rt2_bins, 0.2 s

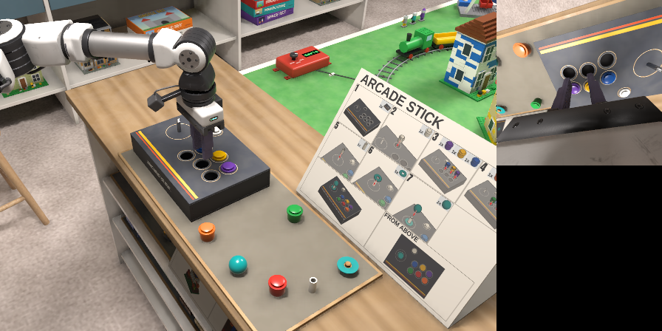R 742 -30 124, 1 0 -100, 15 99 0, 30. Camera 252 -716 773, 51 57 -64, 74 -67 0

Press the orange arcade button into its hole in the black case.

0 108 101 124 128 128 128 185
